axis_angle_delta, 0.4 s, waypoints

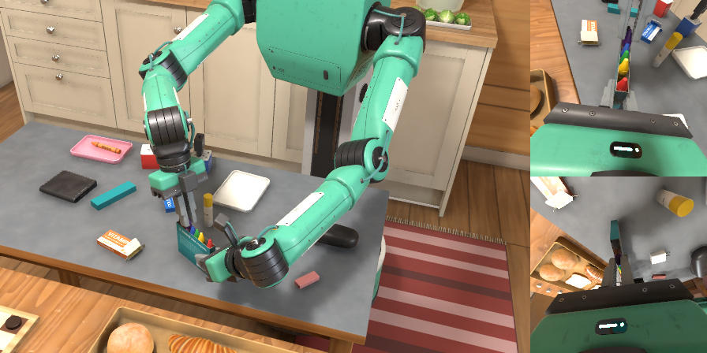R 746 51 113, 6 26 -96, -97 23 0, 9. L 758 104 42, -19 -82 -53, -97 23 0, 15. Base. Camera 1418 638 854, -70 -42 -58, -54 84 4

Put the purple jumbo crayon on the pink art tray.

right position: -0.2 -0.7 9.3; rotation: -0.41 -0.21 0.89 2.3; gripper: 0.0
left position: 0.0 0.0 0.0; gripper: 1.3
base: 0.0 0.0 0.0
